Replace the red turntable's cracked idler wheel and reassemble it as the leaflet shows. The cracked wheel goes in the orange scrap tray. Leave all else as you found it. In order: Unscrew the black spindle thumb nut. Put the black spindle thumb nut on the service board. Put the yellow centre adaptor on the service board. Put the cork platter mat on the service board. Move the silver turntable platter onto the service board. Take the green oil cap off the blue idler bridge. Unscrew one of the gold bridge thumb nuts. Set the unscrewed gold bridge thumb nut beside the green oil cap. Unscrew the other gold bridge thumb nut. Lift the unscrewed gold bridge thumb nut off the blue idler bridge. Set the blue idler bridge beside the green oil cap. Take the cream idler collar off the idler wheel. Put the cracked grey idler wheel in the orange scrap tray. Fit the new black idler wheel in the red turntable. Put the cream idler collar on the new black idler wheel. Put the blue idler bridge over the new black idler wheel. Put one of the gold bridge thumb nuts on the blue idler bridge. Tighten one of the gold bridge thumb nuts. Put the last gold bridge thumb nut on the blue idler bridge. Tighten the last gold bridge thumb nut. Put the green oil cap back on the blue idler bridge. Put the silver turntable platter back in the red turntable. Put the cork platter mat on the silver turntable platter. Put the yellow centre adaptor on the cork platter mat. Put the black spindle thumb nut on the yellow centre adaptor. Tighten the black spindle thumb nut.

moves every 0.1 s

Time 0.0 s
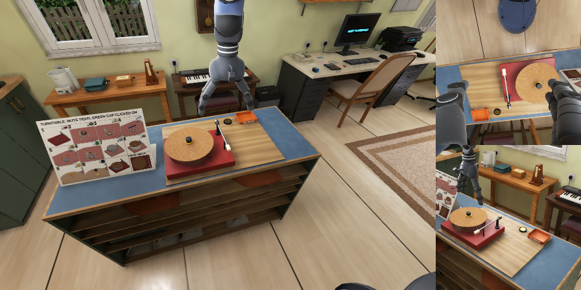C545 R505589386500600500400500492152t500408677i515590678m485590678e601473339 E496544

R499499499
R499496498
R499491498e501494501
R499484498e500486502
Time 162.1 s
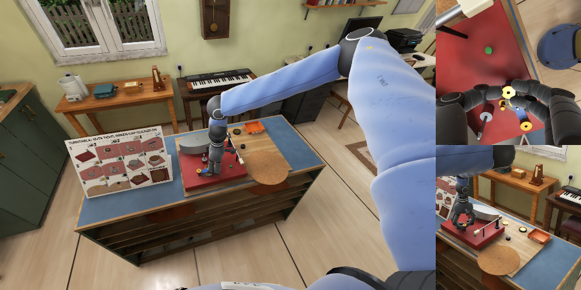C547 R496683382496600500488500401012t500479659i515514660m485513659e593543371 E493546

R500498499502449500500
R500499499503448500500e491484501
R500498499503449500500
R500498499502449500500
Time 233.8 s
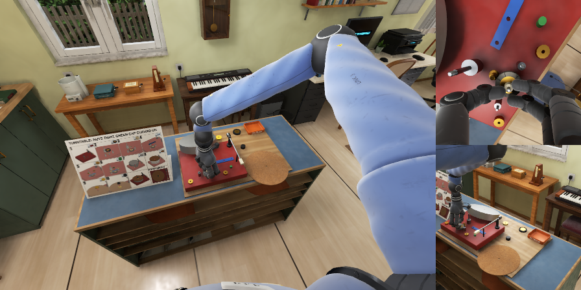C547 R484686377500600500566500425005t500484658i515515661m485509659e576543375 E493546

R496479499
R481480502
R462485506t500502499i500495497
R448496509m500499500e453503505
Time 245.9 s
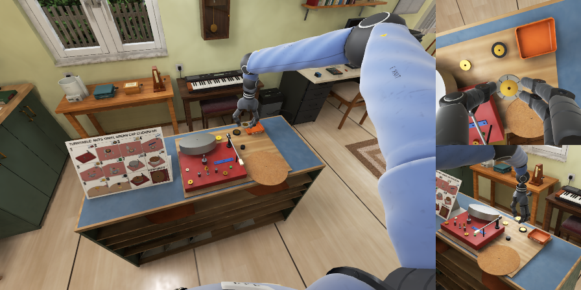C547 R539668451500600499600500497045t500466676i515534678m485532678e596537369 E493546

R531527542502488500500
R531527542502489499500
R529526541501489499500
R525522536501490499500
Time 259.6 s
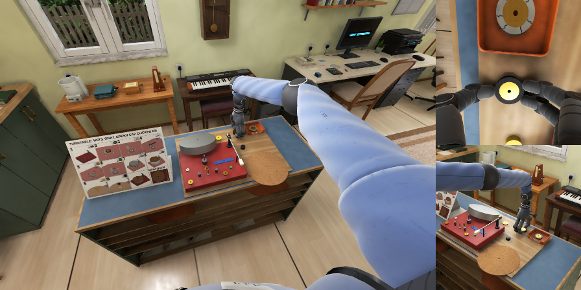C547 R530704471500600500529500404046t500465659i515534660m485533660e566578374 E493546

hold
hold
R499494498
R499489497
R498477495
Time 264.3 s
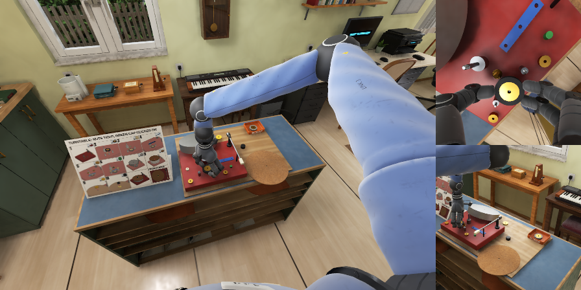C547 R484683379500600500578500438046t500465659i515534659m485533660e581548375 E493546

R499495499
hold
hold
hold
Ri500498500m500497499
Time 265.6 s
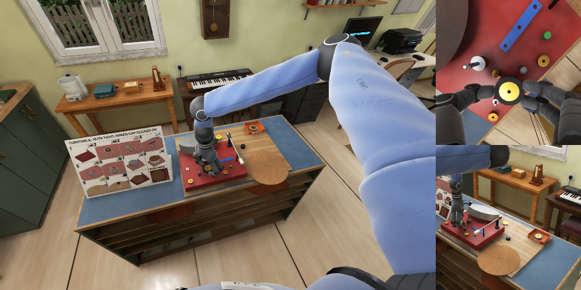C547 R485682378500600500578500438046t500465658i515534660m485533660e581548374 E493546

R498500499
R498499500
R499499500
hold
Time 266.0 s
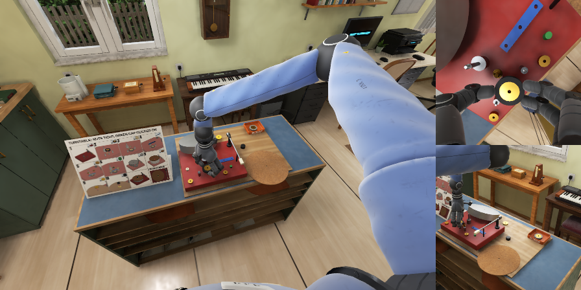C547 R484682379500600500578500438046t500465659i515534660m485533660e581548375 E493546

R500499499
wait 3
R499499499
R499501499
R499503499
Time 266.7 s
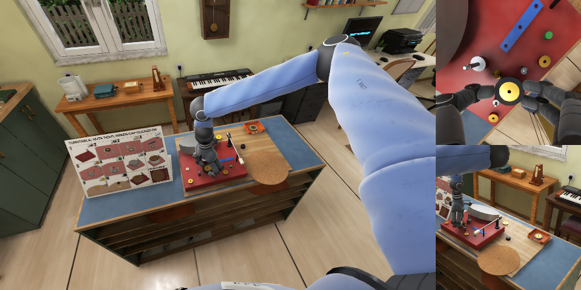C547 R485683379500600500578500438046t500465659i515534660m485533660e581548375 E493546

R499504499
R499504499
R499505499
R499505499
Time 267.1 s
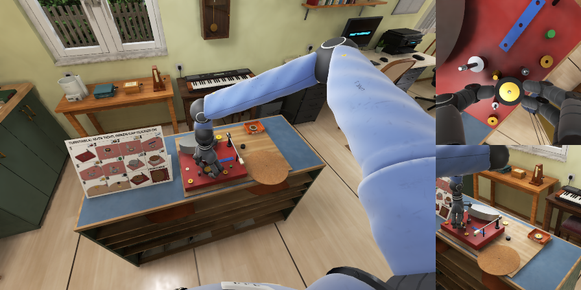C547 R484685379500600500578500438046t500465658i515534660m485533660e581550375 E493546

R499505499
R499505500
R499505500
R499499499
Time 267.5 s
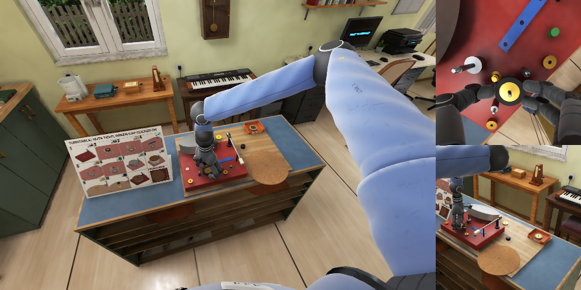C547 R484688379500600500578500438046t500465658i515534660m485534660e580552375 E493546

R499496499
hold
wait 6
R499500500
R499502499
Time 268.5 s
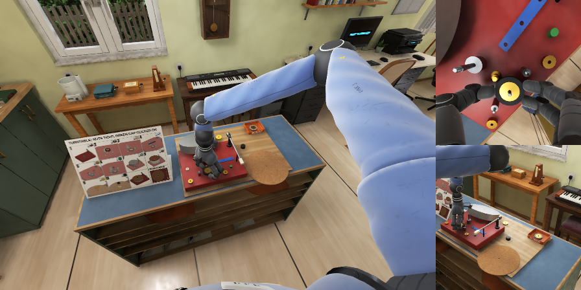C547 R484687379500600500578500438046t500465658i515535660m485534660e580552375 E493546

R499504499
R499506499
R499505499
R499502499
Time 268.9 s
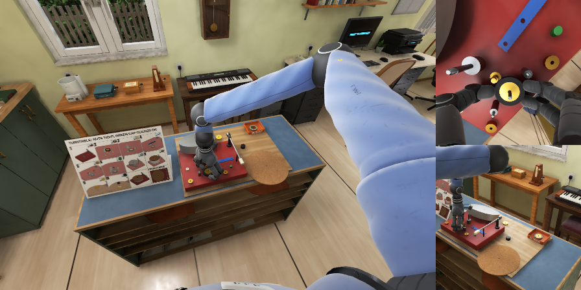C547 R484689379500600500578500438046t500465658i515535660m485534660e580553375 E493546

hold
R499500499
hold
Rm500497499
Rt500501500i500499500m500499500
Rt500499501i500501501m500501500
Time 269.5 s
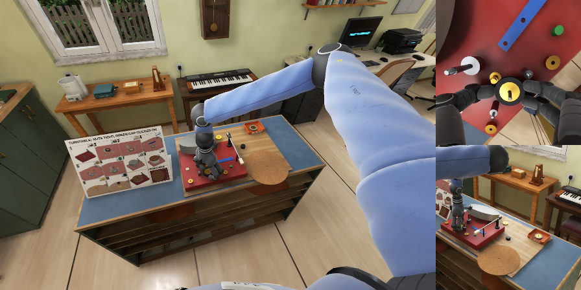C547 R484690379500600500578500438047t500465658i515535660m485534660e580554375 E493546

Rt500498503i500502504m500502503
Rt500499502m500502502
hold
R499498499
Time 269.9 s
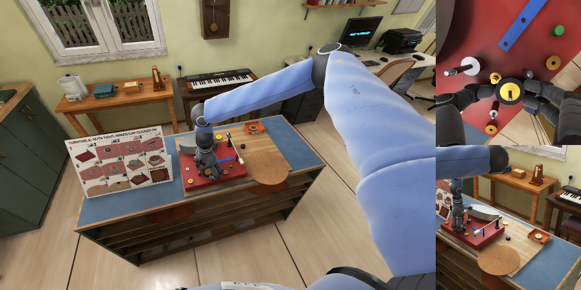C547 R484690379500600500578500438050t500464661i515537664m485536662e580554375 E493546

R499489499
R499479499
R500467499500501500500m500501502
R498461499t500499501
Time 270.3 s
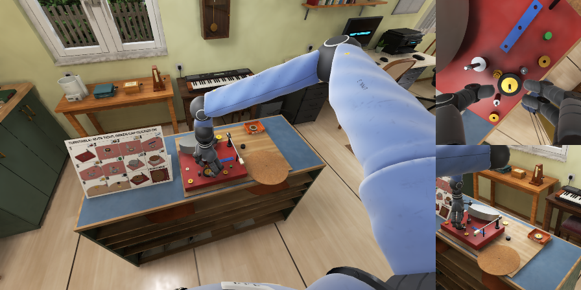C547 R485680379500600500578500437050t500464661i515537664m485537663e582549374 E493546

R480466501500504500500t500498501m500500501e486481501
R459478504500507500500t500498501e464490505
R446497506500509499500
R443510507500509499500
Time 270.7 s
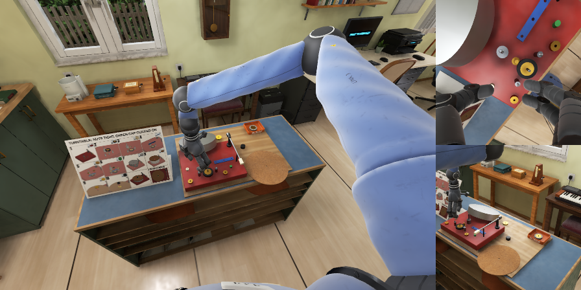C547 R468674381500600500571500430052t500462662i515537664m485537664e570544376 E493546

R454522504500507500500
R469525503501506500500
R485517501
R495506499501501501500
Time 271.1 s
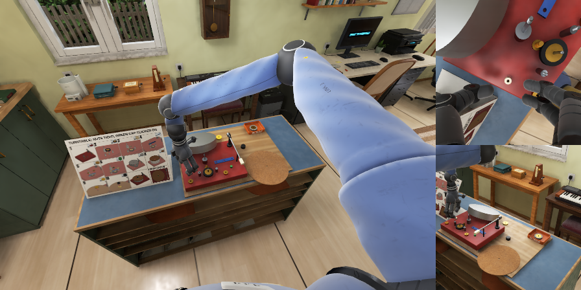C547 R457682382501600500566499425052t500462662i515537664m485537664e555552377 E493546

hold
hold
Rt500502498i500497496m500497496
R498500499t500512496i500489496m500488496
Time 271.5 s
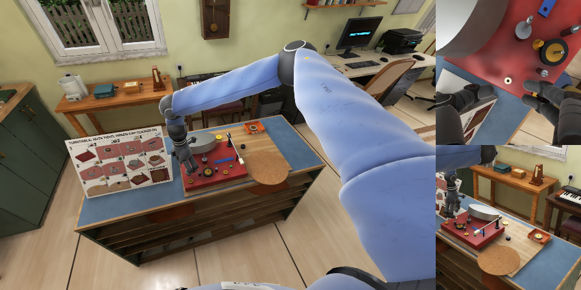C547 R457682383500600500566500425049t500463661i515535662m485535662e556553377 E493546

Ri500489497m500488497
Rt500508498i500494499m500494499
Ri500494500m500495500
Rt500504500i500499500m500499500
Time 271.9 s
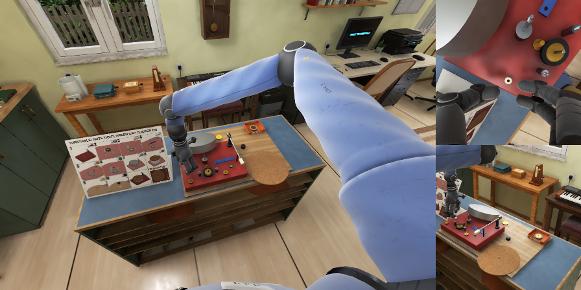C547 R457682383500600500566500425029t500474658i515525660m485525660e556553377 E493546

Rt500505499i500499499m500499499
Rt500499500i500499500m500499500
Rt500498500i500497500m500498500
Rt500500501i500498500
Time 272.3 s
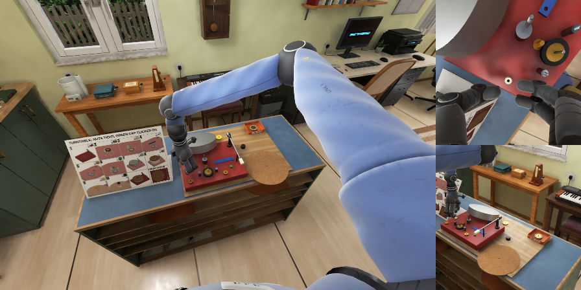C547 R457682383500600500566500425026t500474658i515523660m485523660e556553377 E493546

Rt500501500m500499500
Rt500501500
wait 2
R499509500
R499519501
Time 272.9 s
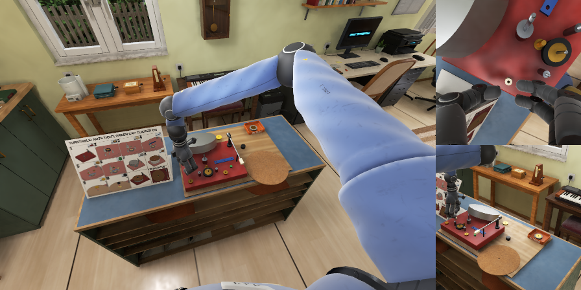C547 R457685383500600500566500425024t500476658i515523660m485523660e555554377 E493546

R499522500
R499516500
R499508499
hold
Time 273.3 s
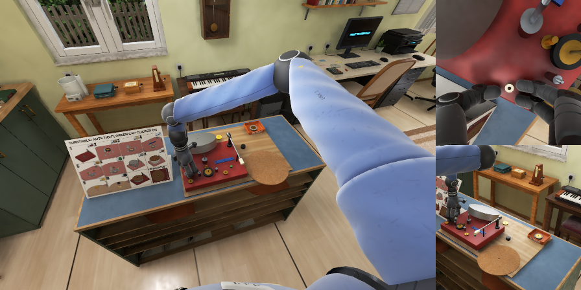C547 R457691383500600500566500425024t500476658i515523660m485523660e554559377 E493546

hold
hold
Rt500504500i500496500m500496500
Ri500495500m500495500
Rt500504500i500495500
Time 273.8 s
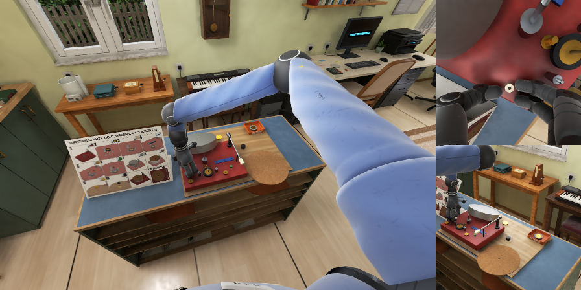C547 R457691383500600500566500425019t500479658i515520660m485520660e554559377 E493546

Rt500503500i500495500m500495500
Rt500503500i500495500m500495500
Rt500503500i500495500m500495500
Rt500503500i500495500m500495500
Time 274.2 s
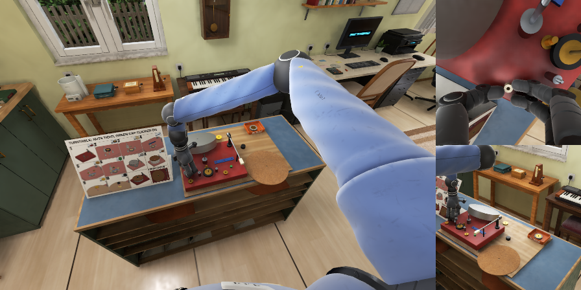C547 R457691383500600500566500425010t500482658i515514660m485514660e554559377 E493546

Rt500499500i500501500m500495500
R499500498i500501500m500495500
Rm500495500
R500500499t500502499i500498499m500500499
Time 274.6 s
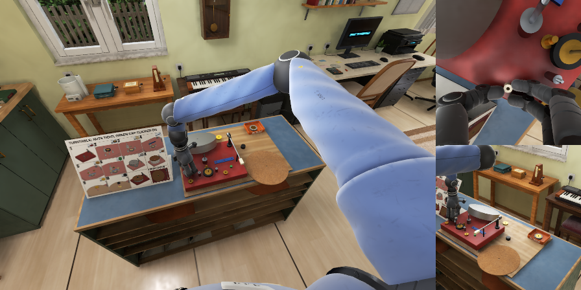C547 R456691383500600500566500425008t500481658i515514660m485509660e554559377 E493546

R500500499t500504499i500497499m500500499
R499500499t500504499i500496499
hold
R499500499
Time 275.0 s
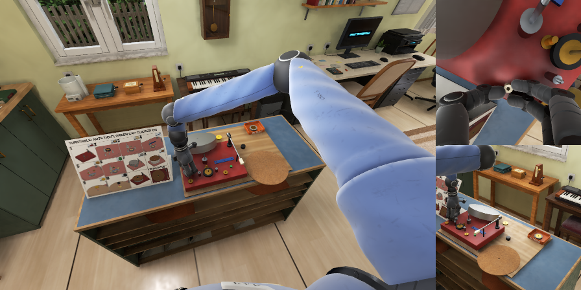C547 R457691383500600500566500425005t500483658i515514660m485509659e554559377 E493546

hold
hold
R499496499
R500491499
R503479498
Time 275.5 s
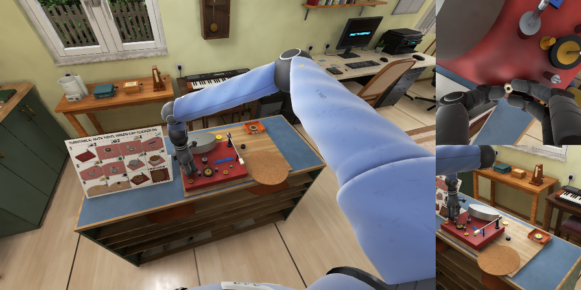C547 R457689383500600500566500425005t500483658i515514660m485509659e555558377 E493546

R509468496
R522460494
R536459491
R549472489
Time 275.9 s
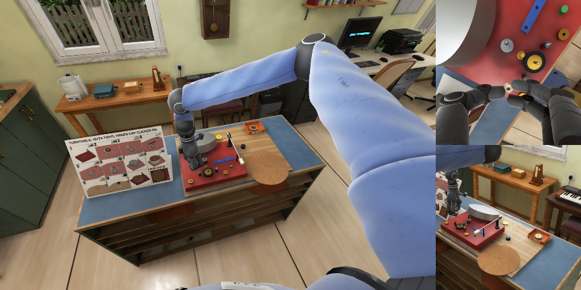C547 R468673381499600501566501425005t500483658i515514660m485509659e567548377 E493546

R553491488e550491493
R542512491
R524522494
R509517497
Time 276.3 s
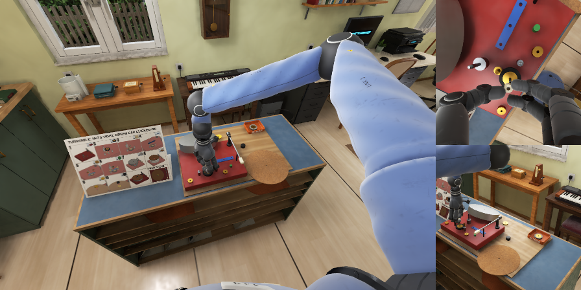C547 R483677378499600500566501425005t500483658i515514660m485509659e581547374 E493546

R501506498t500503499i500495498m500499500
hold
R500499498
hold
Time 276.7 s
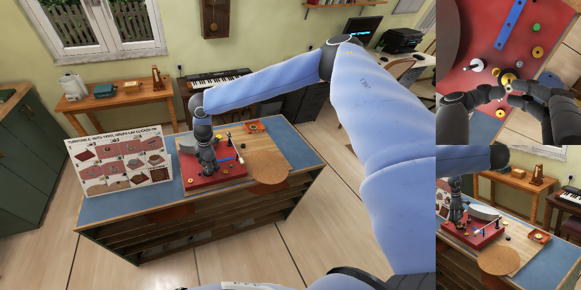C547 R484678377500600500566500425005t500484658i515514661m485508659e582548374 E493546

hold
hold
R499499499
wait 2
R500500499
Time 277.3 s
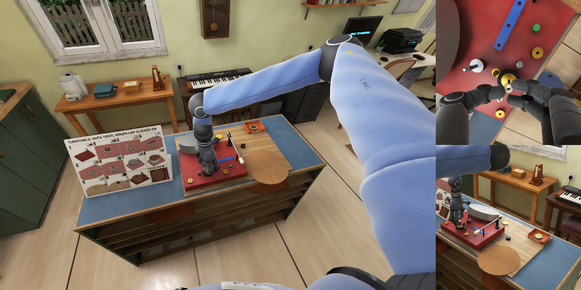C547 R484678377500600500566500425005t500484658i515514661m485508659e582548374 E493546

R500502499
R500504499
R499505498
R499505498
